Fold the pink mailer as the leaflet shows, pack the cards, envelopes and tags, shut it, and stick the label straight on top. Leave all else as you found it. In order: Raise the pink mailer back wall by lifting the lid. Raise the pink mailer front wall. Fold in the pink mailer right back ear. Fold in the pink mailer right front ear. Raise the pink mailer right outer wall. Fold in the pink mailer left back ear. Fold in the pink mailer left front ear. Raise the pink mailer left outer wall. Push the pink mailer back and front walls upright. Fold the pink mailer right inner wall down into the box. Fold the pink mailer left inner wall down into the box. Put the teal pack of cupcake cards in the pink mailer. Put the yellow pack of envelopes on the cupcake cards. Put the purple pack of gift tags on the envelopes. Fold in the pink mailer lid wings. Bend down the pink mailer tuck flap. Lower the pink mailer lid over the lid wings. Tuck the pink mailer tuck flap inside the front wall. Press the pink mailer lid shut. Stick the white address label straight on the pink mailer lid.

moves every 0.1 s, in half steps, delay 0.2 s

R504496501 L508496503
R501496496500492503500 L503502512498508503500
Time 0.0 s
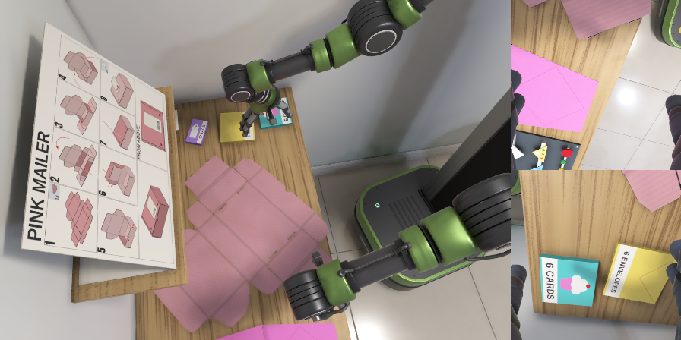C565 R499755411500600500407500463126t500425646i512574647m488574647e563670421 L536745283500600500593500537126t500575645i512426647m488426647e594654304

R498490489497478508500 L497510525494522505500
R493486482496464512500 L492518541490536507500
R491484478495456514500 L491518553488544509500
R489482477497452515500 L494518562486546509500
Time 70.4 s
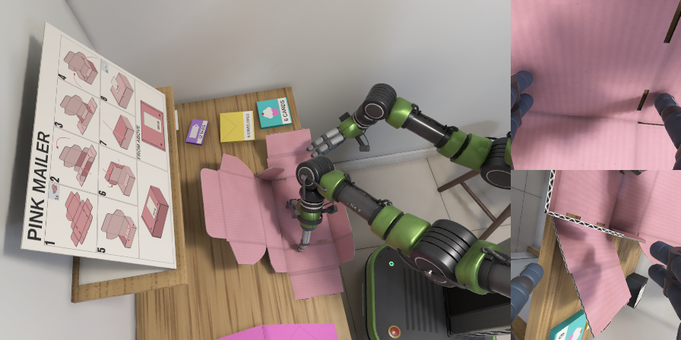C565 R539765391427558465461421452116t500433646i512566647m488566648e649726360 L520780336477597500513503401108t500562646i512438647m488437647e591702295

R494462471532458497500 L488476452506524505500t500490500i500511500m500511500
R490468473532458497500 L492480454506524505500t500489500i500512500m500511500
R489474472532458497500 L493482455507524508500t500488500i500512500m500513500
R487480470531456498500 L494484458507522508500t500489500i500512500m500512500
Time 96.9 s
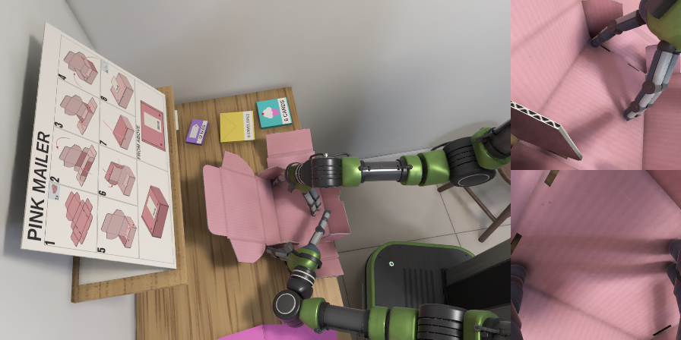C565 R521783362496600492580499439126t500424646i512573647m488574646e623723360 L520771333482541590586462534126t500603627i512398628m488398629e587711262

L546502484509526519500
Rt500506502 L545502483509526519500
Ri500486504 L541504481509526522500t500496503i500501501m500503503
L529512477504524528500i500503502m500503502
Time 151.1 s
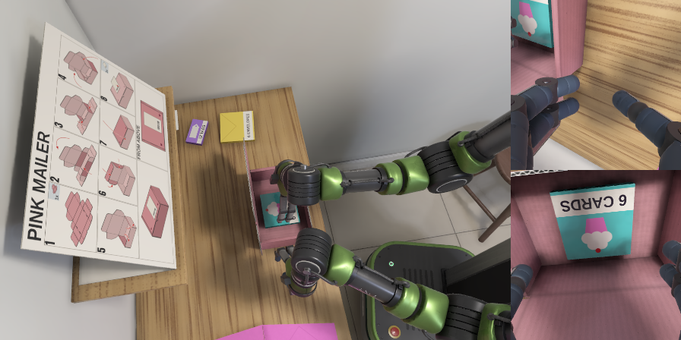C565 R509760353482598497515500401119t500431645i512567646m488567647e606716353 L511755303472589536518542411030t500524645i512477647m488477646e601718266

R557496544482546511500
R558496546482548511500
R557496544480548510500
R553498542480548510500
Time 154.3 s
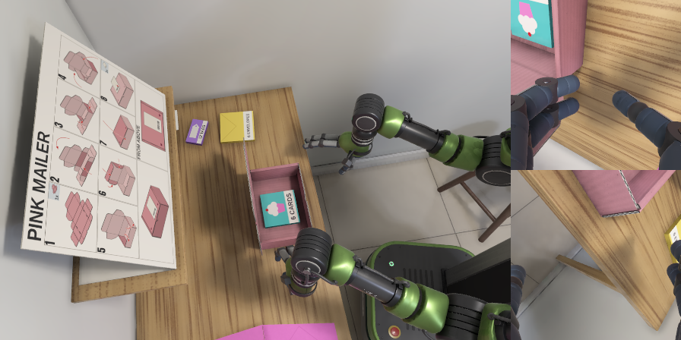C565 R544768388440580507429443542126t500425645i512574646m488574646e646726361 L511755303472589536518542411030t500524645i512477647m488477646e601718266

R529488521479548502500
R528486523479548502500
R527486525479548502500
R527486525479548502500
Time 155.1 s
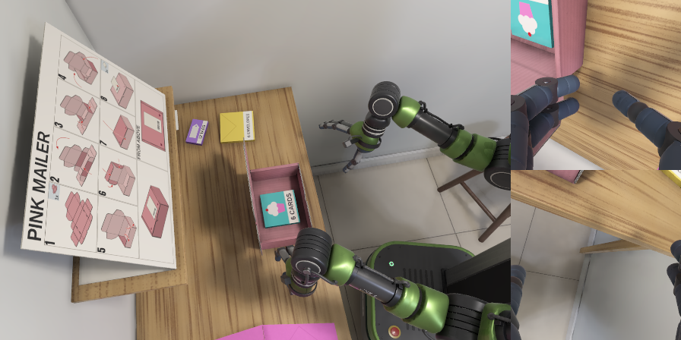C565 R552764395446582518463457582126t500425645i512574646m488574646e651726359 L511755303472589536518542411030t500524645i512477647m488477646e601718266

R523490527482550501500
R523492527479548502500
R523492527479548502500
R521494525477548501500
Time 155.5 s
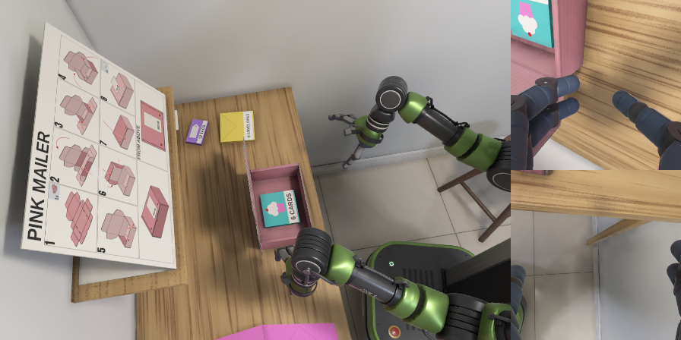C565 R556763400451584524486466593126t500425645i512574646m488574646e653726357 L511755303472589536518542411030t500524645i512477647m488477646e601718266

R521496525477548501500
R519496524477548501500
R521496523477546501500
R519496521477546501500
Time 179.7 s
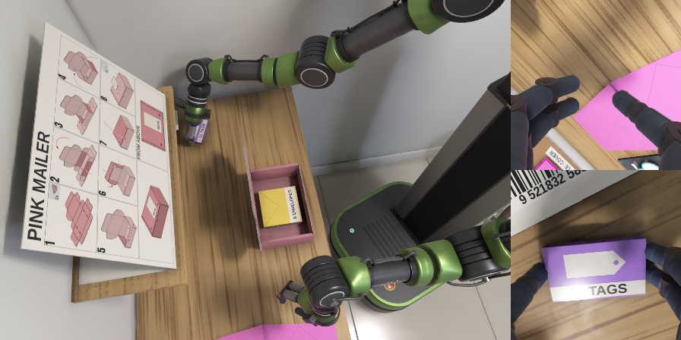C565 R440779422481598503519500598085t500448646i512550647m488551647e535699419 L515750280457589514565542437030t500524645i512477647m488477646e611713301

R503434500
R503450500
hold
hold
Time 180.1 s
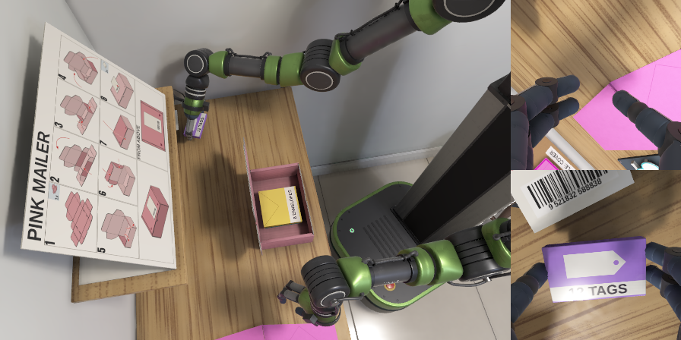C565 R440769422481598503519500598086t500448646i512550647m488551647e537701418 L515750280457589514565542437030t500524645i512477647m488477646e611713301

hold
hold
hold
R501496498
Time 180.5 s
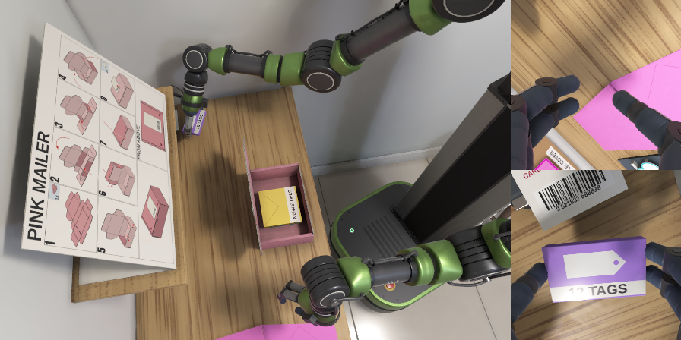C565 R440767422481598503519500598086t500448646i512550647m488551647e538701418 L515750280457589514565542437030t500524645i512477647m488477646e611713301

R508496499502500501500
R539492494514500505500
R579486491527498507500
R613478492536498509500
R630472496540498510500
R635470503541498508500
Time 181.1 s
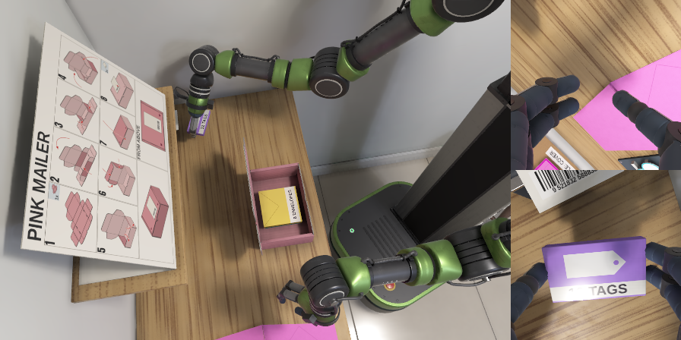C565 R448766421479597513518491598086t500448646i512550646m488551647e549709414 L515750280457589514565542437030t500524645i512477647m488477646e611713301

R633470509541496505500
R631474505539494501500
R630480499534490498500
R629484481528484496500
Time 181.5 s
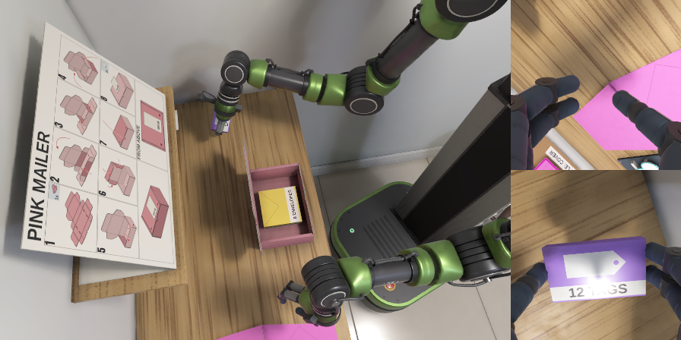C565 R468762422475591533517471594086t500448646i512550646m488551647e570718409 L516750280457589514565542437030t500524645i512477647m488477646e611713301

R625488463519480494500
R615490438509478494500
R604490423499478494500
R592490409489478494500
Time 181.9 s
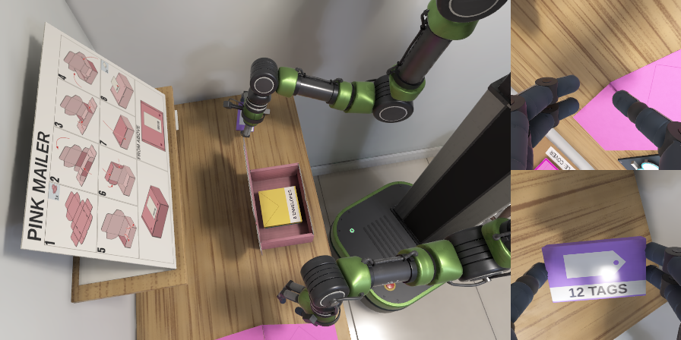C565 R487760418473587541507459591086t500448646i512550647m488551647e588721406 L515750280457589514565542437030t500524645i512477647m488477646e611713301

R582490399481478496500
R572490392476480495500
R565490389474482495500
R556490384471484496500
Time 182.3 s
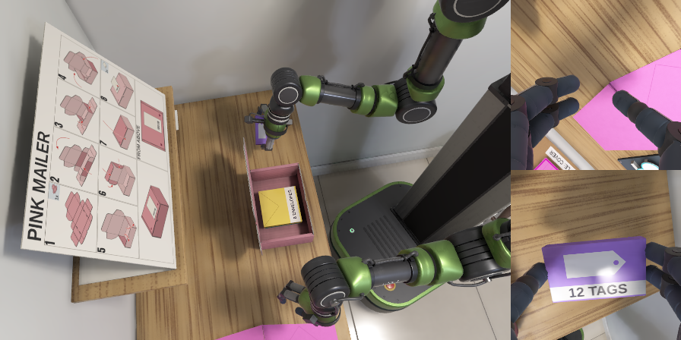C565 R500759403471590532496466594085t500448646i512550647m488551646e600721406 L515750280457589514565542437030t500524645i512477647m488477646e611713301

R546490380471486496500
R536494377470490493500
R526498375472492491500
R514504374474494488500
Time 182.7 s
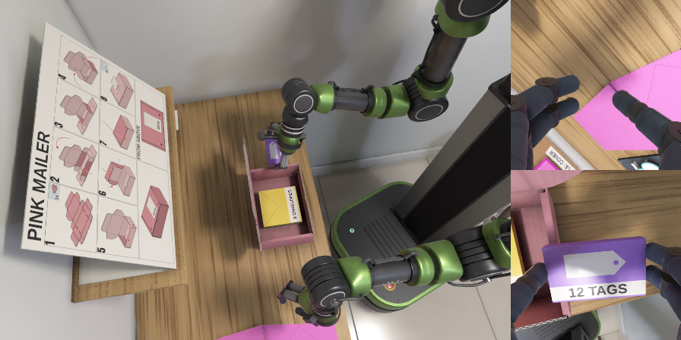C565 R507757384471594516488480597085t500448646i512550647m488551646e604721407 L515750280456589514565542437030t500524645i512477647m488477646e611713301

R504508371475496487500
R496510370478500486500
R493512375481500486500
R495508409486502489500
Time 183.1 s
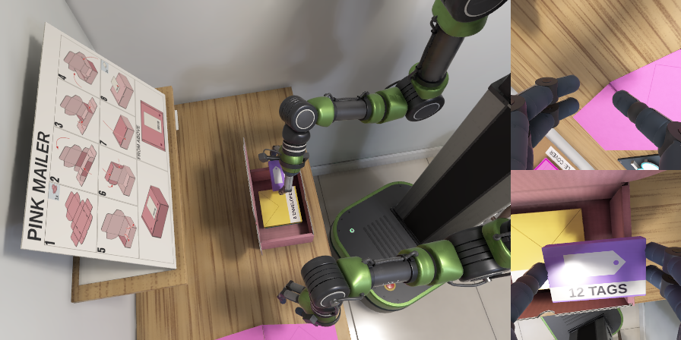C565 R508759364477597503485493599085t500448646i512550647m488551646e598721407 L515750280457589514565542437030t500524645i512477647m488477646e611713301

R498504446
hold
hold
hold
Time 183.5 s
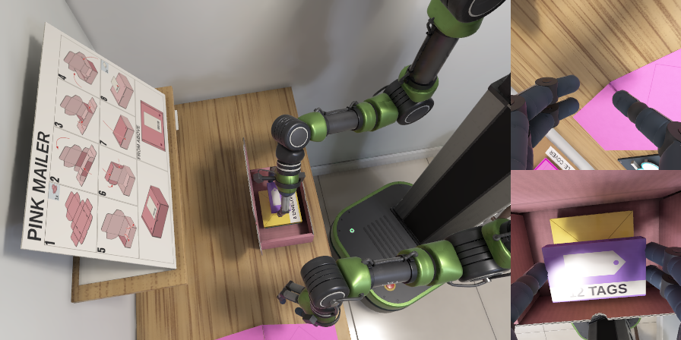C565 R507760353481598497486500599085t500448646i512550647m488551646e593721405 L515750280457589514565542437030t500524645i512477647m488477646e611713301

hold
R502522501t500513500i500487500m500494500
R502544501t500523498i500479499m500486500
R502564501t500534495i500470497m500478499
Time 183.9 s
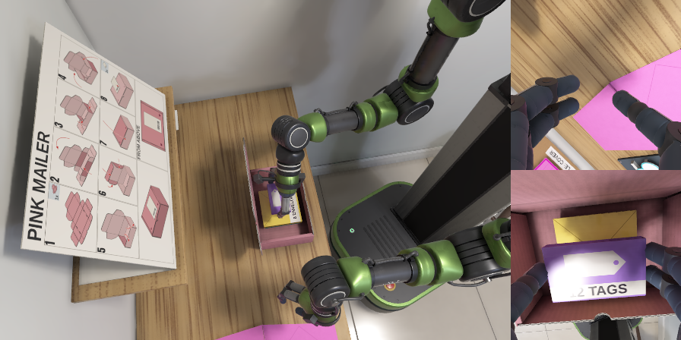C565 R507760352481598497486501599085t500449646i512550646m488551646e593721405 L515750280457589514565542437030t500524645i512477647m488477646e611713301

R502568501t500534495m500477499
R503558500t500535494i500467496m500475498
R503546500t500534494
R503534500
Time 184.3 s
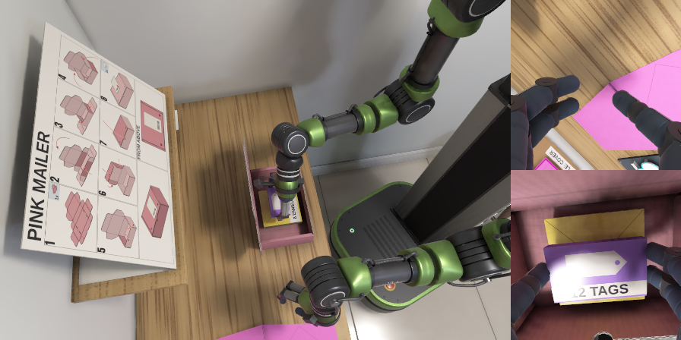C565 R507770353482598497486500599083t500451645i512550646m488551646e594721406 L515750280456589514565542437030t500524645i512477647m488477646e611713301

R502526501
R502516501
Rt500525497i500474498m500481499
Rt500509500i500491500m500493500
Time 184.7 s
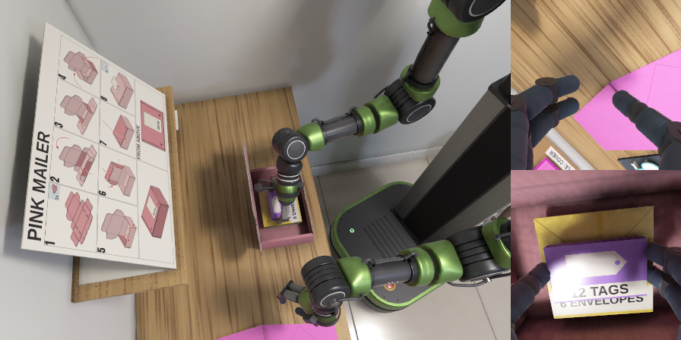C565 R507775352482598497486500599082t500451645i512550646m488551646e594721406 L515750280457589514565542437030t500524645i512477647m488477646e611713301

Rt500499500i500501500m500501500
Rt500498500i500502500m500502500
Rt500498500i500503500m500504500
Rt500497500i500504500m500504500
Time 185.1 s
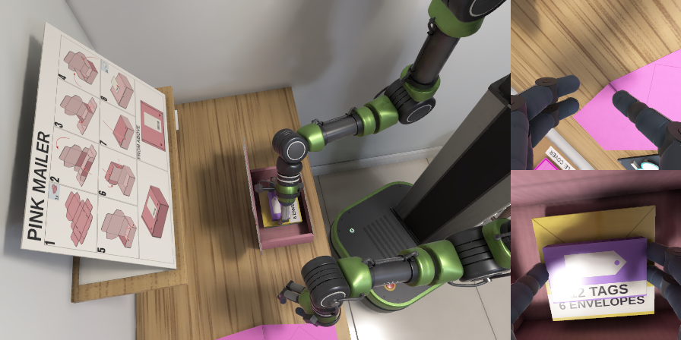C565 R507775352482598497486500599087t500448645i512552646m488552646e594721406 L516750280456589514565542437030t500524645i512477647m488477646e611713301

Rt500489500i500510500m500511500
Ri500507500m500512500
Rt500493500i500504500m500512500
Rt500499500m500501500
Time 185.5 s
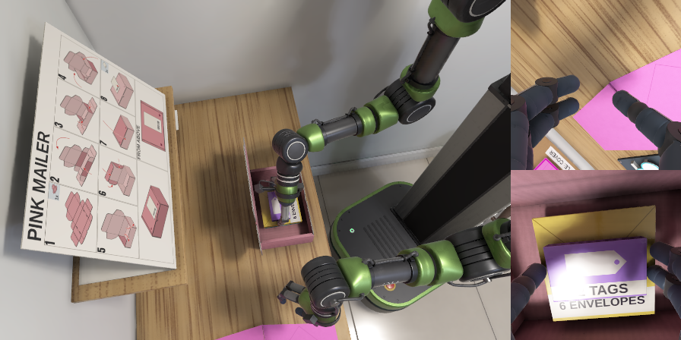C565 R507775352482598497486500599104t500440645i512560647m488561646e594721406 L515750280456589514565542437030t500524645i512477647m488477646e611713301

Rm500497500
Rm500495500
hold
R503490500
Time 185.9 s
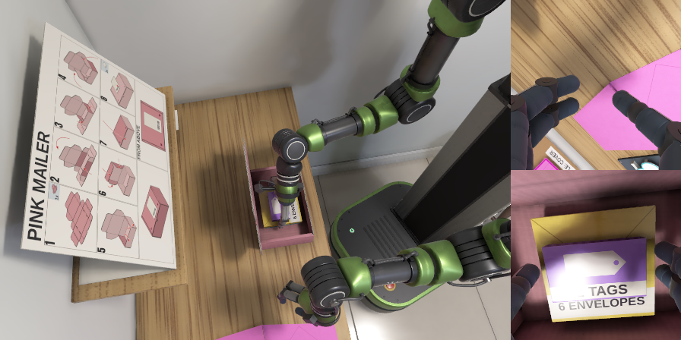C565 R507776353482598497486500599105t500439645i512560647m488561646e595721406 L515750280456589514565542437030t500524645i512477647m488477646e611713301

R503480500
R503460500
R502440501
R502422501
R500416500
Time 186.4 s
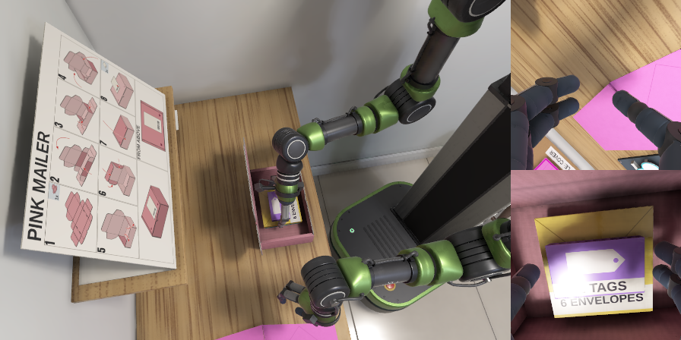C565 R507772352481598497486501599105t500439645i512560647m488561646e595721406 L515750280457589514565542437030t500524645i512477647m488477646e611713301

R502436501
R503460500
hold
hold
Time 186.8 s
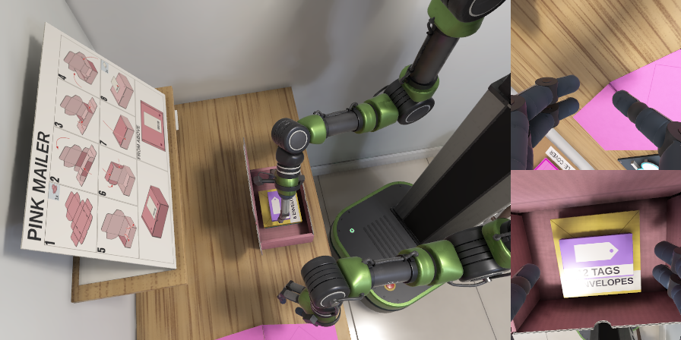C565 R507761353481598497486501599105t500439645i512560647m488560646e593721405 L515750280456589514565542437030t500524645i512477647m488477646e611713301

hold
hold
R506490482494504508500t500505500i500496500m500495500 L513500490492512501500t500505500i500496500m500495500
R513482462488508516500t500513500i500488500m500487500 L523502479482522501500t500510500i500490500m500490500
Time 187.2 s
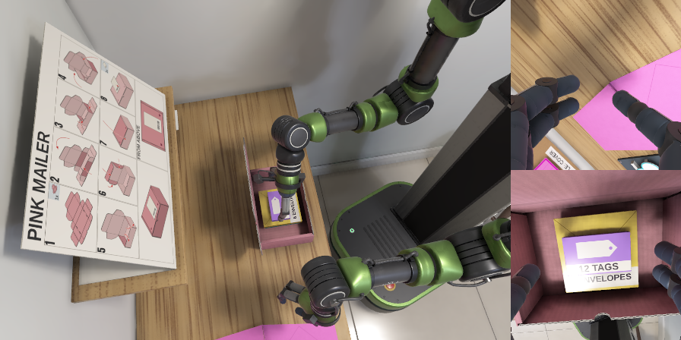C565 R507760352481598497486500599105t500439645i512560647m488560646e593721405 L515750280457589514565542437030t500524645i512477647m488477646e611713301

R519474447482512524500t500513500i500488500m500487500 L533504469473532503500m500490500
R522470444479512525500t500513500i500488500m500487500 L538504466470536503500
R518478459483510520500t500513500i500488500m500487500 L539506464469538505500
R511486476t500513500i500488500m500487500 L536506465468538503500
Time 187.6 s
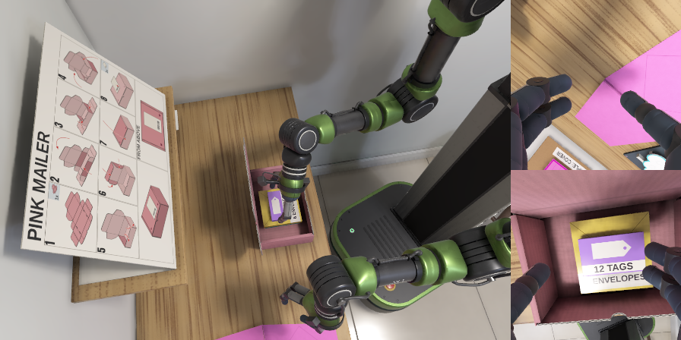C565 R509757346472596491490506599080t500451645i512549646m488548646e598721408 L519751276457590510555535424048t500533645i512468647m488468646e615715302

Rt500511500i500488500m500489500 L536506465468538503500
Rt500505500i500495500m500495500 L535506463468538503500
Rt500503500i500495500m500496500 L536506465468538503500
Rt500503500i500498500m500498500 L536506465468540503500
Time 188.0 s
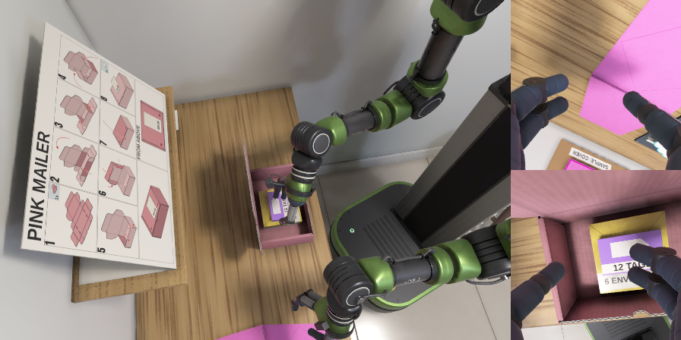C565 R510755343467594488492510599055t500464645i512536647m488535646e600721409 L524752270457590504538522410050t500534645i512467647m488467646e623717303

Rt500508499i500494500m500494500 L538506466469540502500
Rt500502500i500498500m500499500 L539506464469538502500
Rt500499500 L539506464469538505500
L539506464469538505500
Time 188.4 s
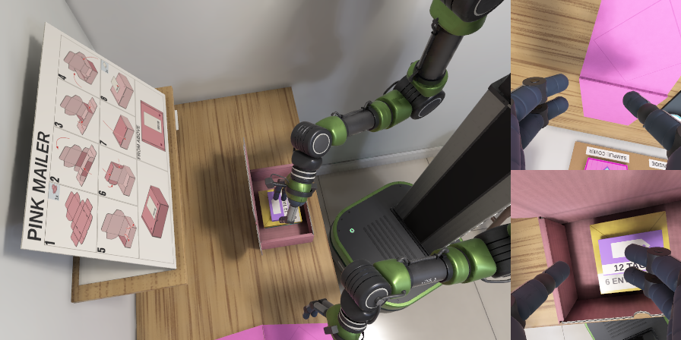C565 R510755343467594488492510599046t500469645i512533647m488532646e601721409 L529753265456590499518507402050t500534645i512467647m488467646e632720305

L536506465469538505500
L535506466470536503500
L525504476478526503500
L518502486486516502500
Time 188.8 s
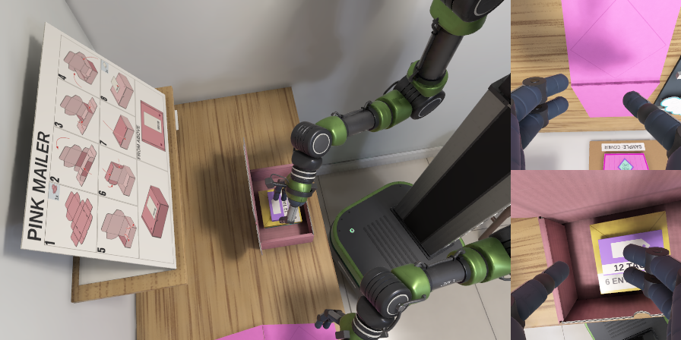C565 R510755343467594488492510599050t500466645i512533647m488533646e601721409 L535754259453588494497491400050t500534645i512467647m488467646e642721307

hold
hold
hold
L502498501
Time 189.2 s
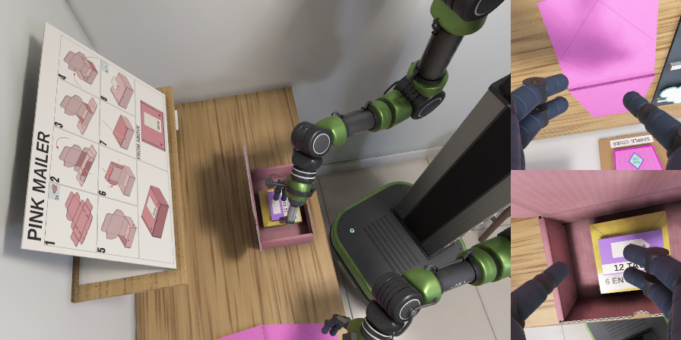C565 R510755343467594488492510599050t500466645i512533647m488533646e600721409 L537754257452587492490485402050t500534645i512467647m488467646e645721308

hold
hold
R503498502
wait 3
R502494501 L502496501
R502484501e498486499 L502484501e498484499
R502466501e498468499 L502466501e498468499
R502448501e498452499 L502446501e498452499
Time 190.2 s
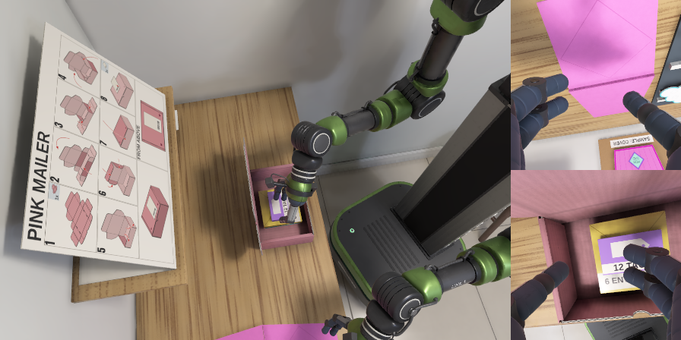C565 R510755343467594488492510599050t500466645i512533647m488533646e601721409 L537754257452587492491485402050t500534645i512467647m488467646e645721308

R502432501e497444498 L502432501e498444499
R502432501e497442498 L502432501e498442499
R502434501e497442498 L502434501e498442499
R502440501e498442499 L502440501e498442499
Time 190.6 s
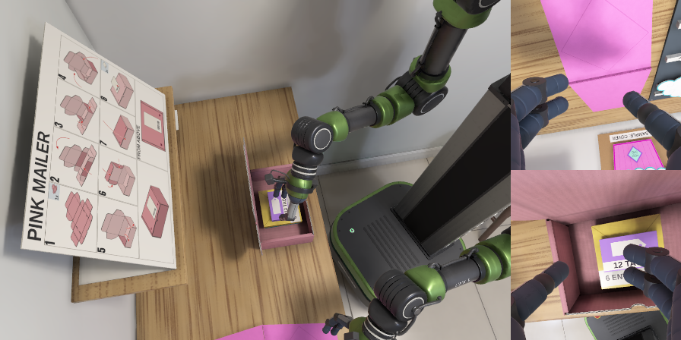C565 R510747343467594488492510599050t500466645i512533647m488533646e600713409 L536746257452587492491485402050t500534645i512467647m488467646e645713308

R502442501e498442499 L502442501e500442500
R502440501e498442499 L502440501e500442500
R503442500e498442499 L503442500e500442500
R503450500e500442500 L503450500e500442500
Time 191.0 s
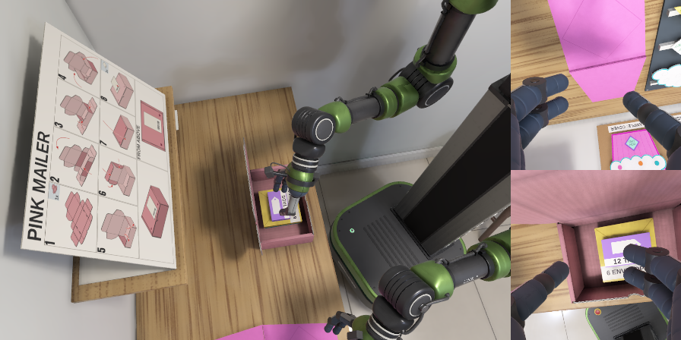C565 R510738343467594488492510599050t500466645i512533647m488533646e600704409 L536737257452587492491485402050t500534645i512467647m488467646e645704308

R503464500e502452501 L503466500e502452501
hold
hold
L502496501
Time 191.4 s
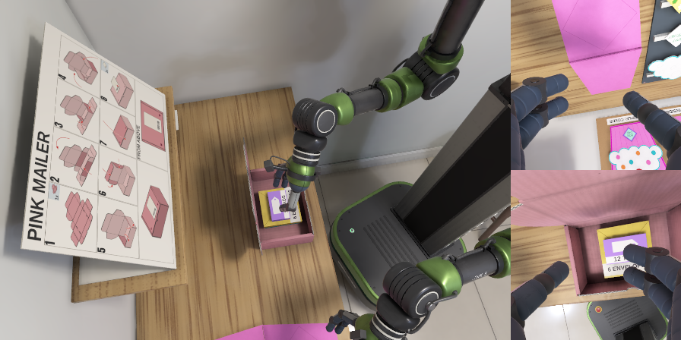C565 R510730343467594488492510599050t500466645i512533647m488533646e601696409 L536730257452587492490485402050t500534645i512467647m488467646e645697308

R502498501
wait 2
B500500498
B499500490
B498499475
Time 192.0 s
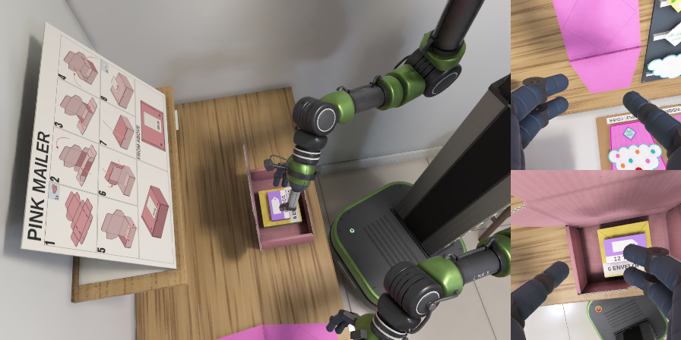C565 R510730343467594488492510599050t500466645i512533647m488533646e601696409 L536730257452587492491485402050t500534645i512467647m488467646e645696308

B496497459
B495496445
B494495435
B494495429
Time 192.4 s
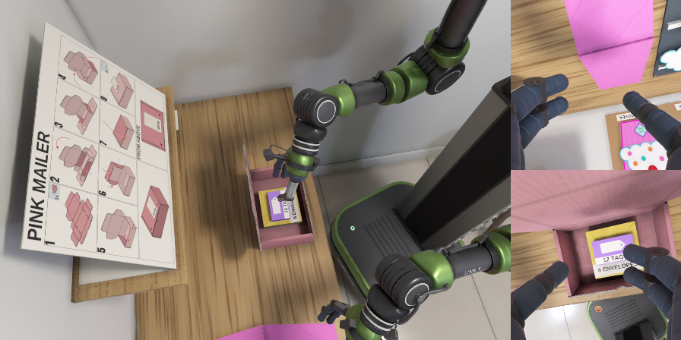C565 R509730354466594491501510599050t500466645i512533647m488533646e606696415 L528730266451587496482486403050t500534645i512467647m488467646e640696309

B494495426
B494496427
B494496432
B495496441
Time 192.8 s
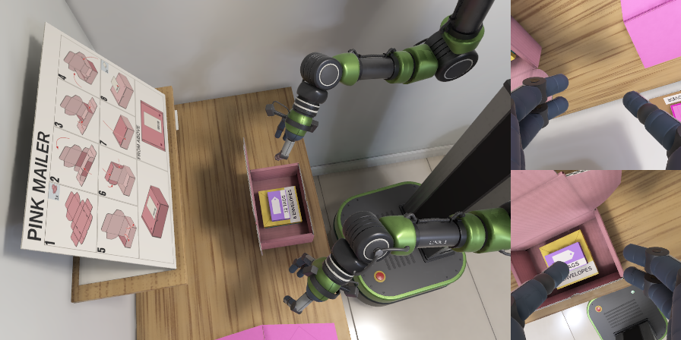C565 R510730385465594498521511597050t500466645i512533647m488533646e618696423 L511729295451587506463485408050t500534645i512467647m488467646e629696313

B496497453
B497498468
B499499484
hold
